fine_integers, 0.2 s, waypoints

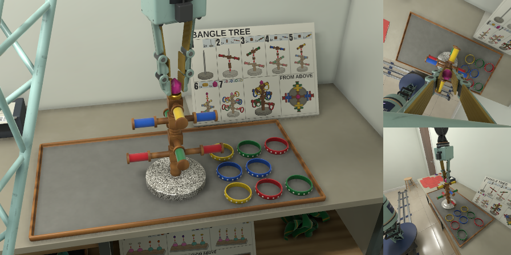R 712 -340 1112, 0 0 -100, 27 -96 0, 29. Camera -222 -197 1642, 80 -16 -57, -19 -98 1
71199,-33966,111152,31105,4298,32,2854

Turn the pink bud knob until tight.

71106,-33901,111159,31376,-1169,28,1984
